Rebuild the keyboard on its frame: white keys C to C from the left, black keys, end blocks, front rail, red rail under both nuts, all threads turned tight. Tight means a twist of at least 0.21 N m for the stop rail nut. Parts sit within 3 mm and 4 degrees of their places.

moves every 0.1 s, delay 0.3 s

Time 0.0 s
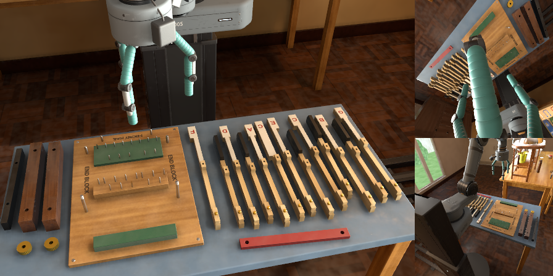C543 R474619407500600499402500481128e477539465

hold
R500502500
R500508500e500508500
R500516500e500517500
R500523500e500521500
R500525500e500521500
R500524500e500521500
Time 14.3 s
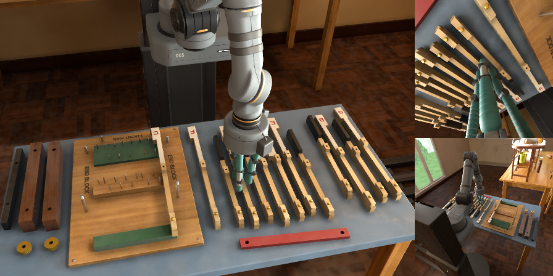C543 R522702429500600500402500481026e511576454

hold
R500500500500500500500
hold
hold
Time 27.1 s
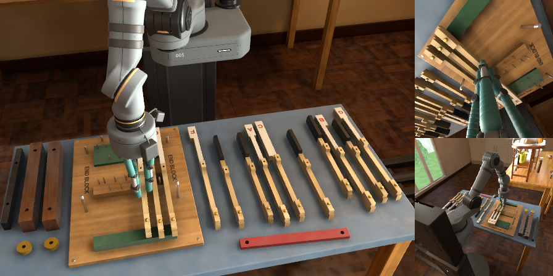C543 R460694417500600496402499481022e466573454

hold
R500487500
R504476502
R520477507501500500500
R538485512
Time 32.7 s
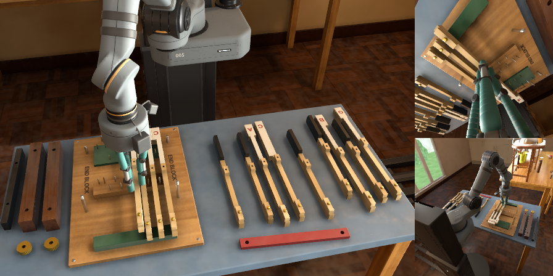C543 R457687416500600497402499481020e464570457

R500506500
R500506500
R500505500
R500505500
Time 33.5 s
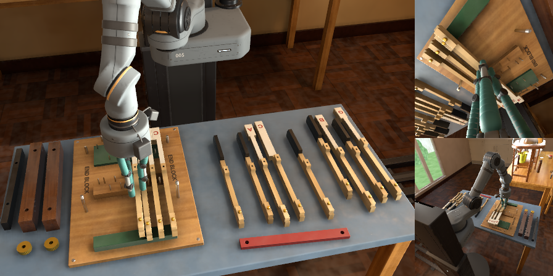C543 R457692416500600496402499481020e464572454

hold
hold
hold
R501487500
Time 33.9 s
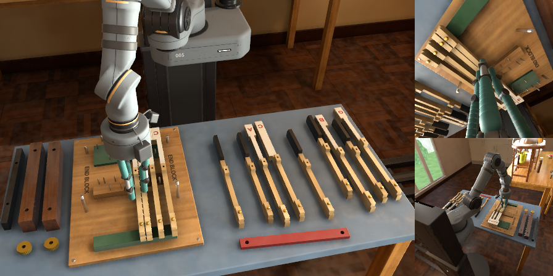C543 R457694416500600496402499481026e464573453

R504476501
R520477505
R538486508
R549493510501500500500
R552498511
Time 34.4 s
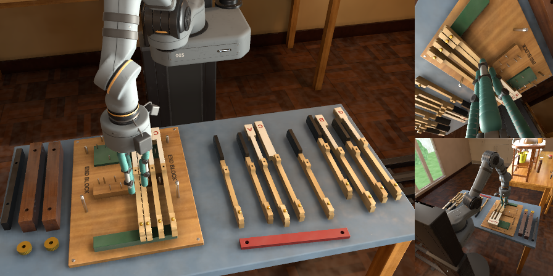C543 R458687417500600496402499481026e465570457

R551500512501500500500
R552500511
R552500511
R552500512
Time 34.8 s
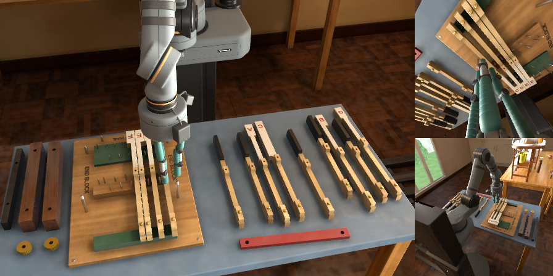C543 R480684421500600496402499481026e478566461

R552500512
R552500511
R552500511
R552500511
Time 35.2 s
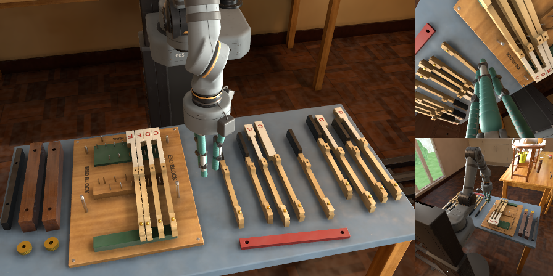C543 R503684427500600497402499481026e493565464

R552500511501500500500
R552500512
R553500511
R553500511500499499500
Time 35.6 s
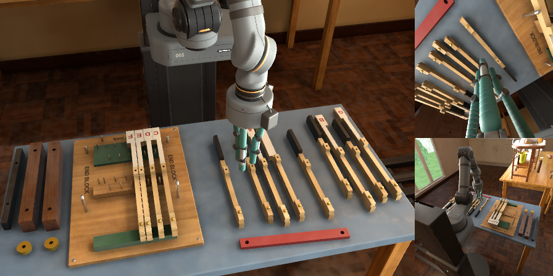C543 R526684432500600497402499481026e508565467

R551500511
R552500511
R552500511
R552500512
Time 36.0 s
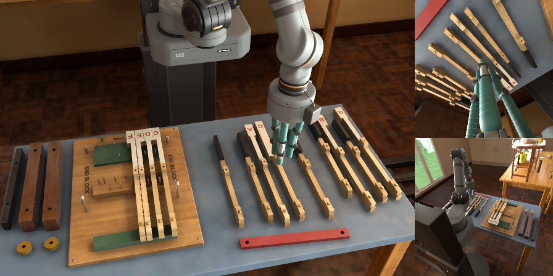C543 R549684437500600498402499480026e523568470

R552500512
R553501511500500499500
R552501511
R552500511
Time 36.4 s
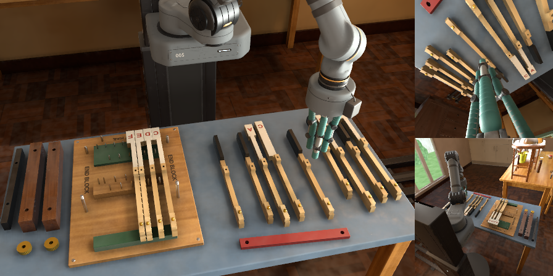C543 R572684442500600498402499480026e537572473

R552501511
R550504511
R542512509500500499500
R530520506
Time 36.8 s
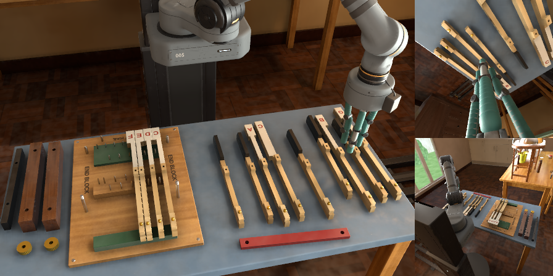C543 R594684447500600499402500480026e552580477

R516522502
R506519499
R501510499
R500503500
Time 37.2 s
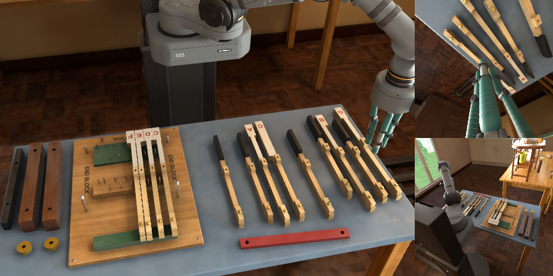C543 R611691451500600499402499480026e564592479

hold
hold
R500509500501499500500
R500518500
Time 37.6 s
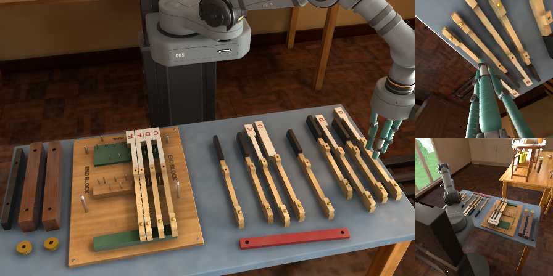C543 R611694451500600499402500480026e566595479

R500520500
R500516500
R500509500
hold
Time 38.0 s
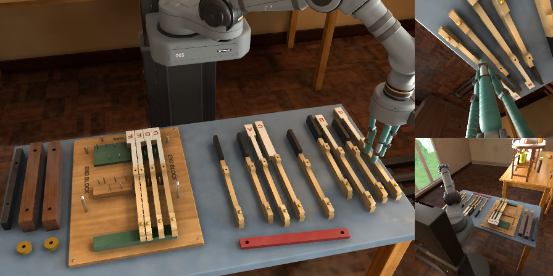C543 R611698451500600500402500480026e567598478

hold
R500500500500500500486
hold
hold
hold
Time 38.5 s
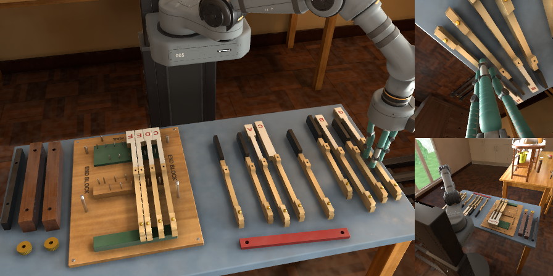C543 R612703451500600500402500480026e568600477

hold
hold
hold
hold
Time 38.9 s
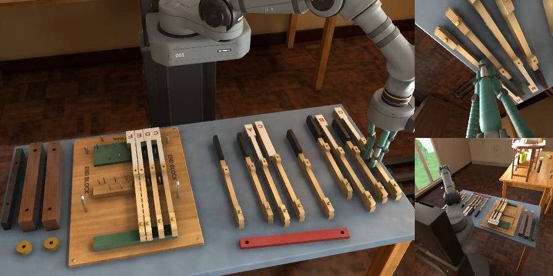C543 R612703451500600500402500480020e568600477

R500487500
R499472500
R496459500
R490455498
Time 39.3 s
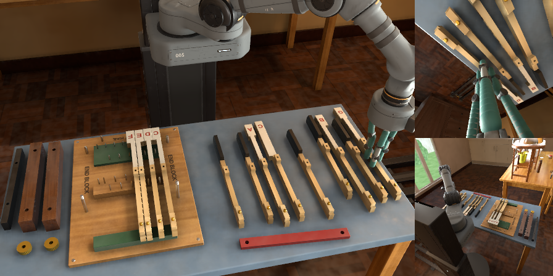C543 R612702451500600500402500480020e568600477

R475462494
R459475491
R450488489
R447497488
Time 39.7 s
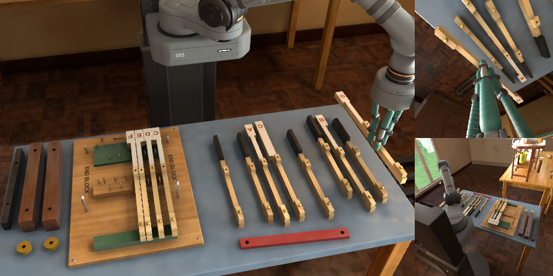C543 R609685450501600499402501479020e563590479

R447500488500500501500
R447500489
R446499489
R447499488
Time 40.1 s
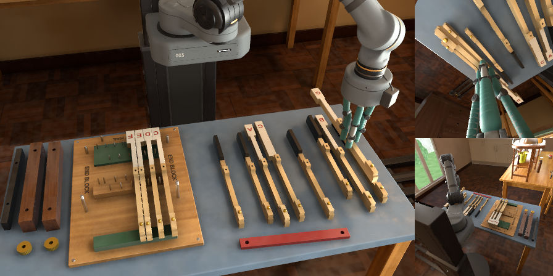C543 R587680445501600499402501480020e549577477

R448500488500501501500
R447500488
R446500488
R447500489
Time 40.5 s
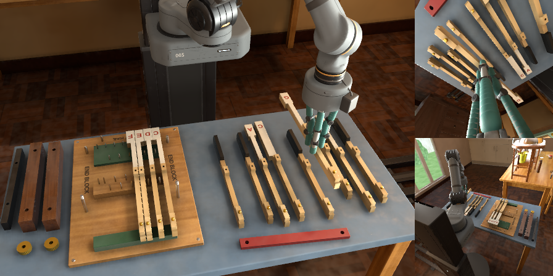C543 R566680440501600498402501479020e534570474

R447500489
R448499488
R448499488
R447500488
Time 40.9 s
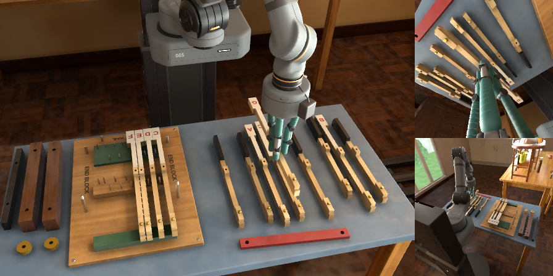C543 R540680435501600498402500480020e519566471

R447500489
R447500489
R447500488
R447500488
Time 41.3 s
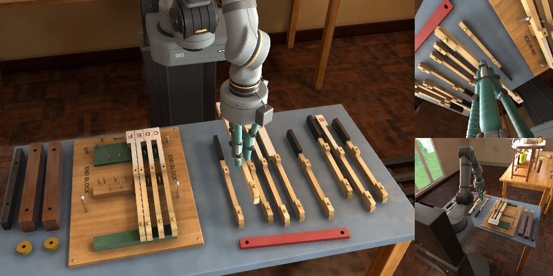C543 R520680430501600498402500480020e504564468

R447500488499501500500
R447500488
R447500489
R448500489
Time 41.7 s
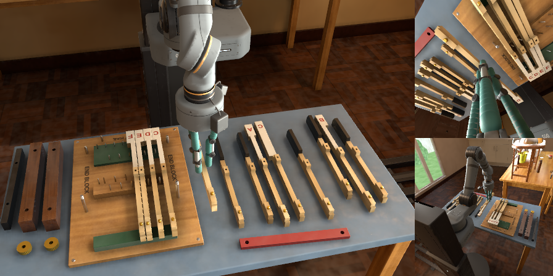C543 R493680424500600498402500480020e490564465

R448500488
R449501488
R454505490499500501500
R463510492
